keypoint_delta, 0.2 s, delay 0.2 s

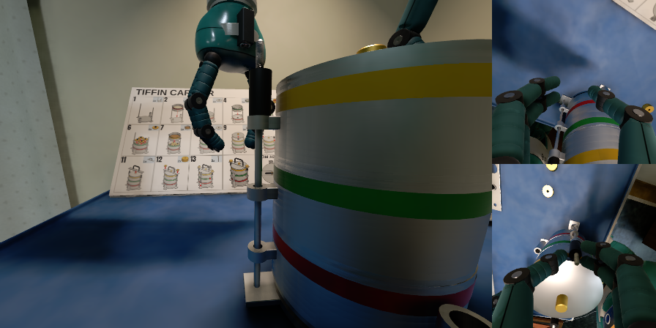R 180 -50 160, 0 100 -2, 38 -1 -92, 17, tips 0 -17 145, 12 17 146, -12 16 147. L -17 9 246, 0 100 0, 88 0 47, 36, tips 0 27 146, 12 -26 147, -12 -26 147. Base. Head 16 11. Camera 152, 0 18 98, 100 0 0

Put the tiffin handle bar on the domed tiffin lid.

R504451514498499508502499492t500496500i500504500m500505500 L500500500504500502496500498t500500500i500500500m500500500
